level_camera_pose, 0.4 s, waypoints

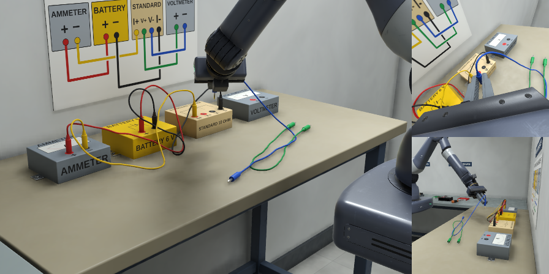R 24 321 1299, -9 54 84, 100 0 10, 10. Camera 472, 0 33 94, 100 -1 0
R506580575491554584600500510010

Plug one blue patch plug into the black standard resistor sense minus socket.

R501583586485543589599501516000
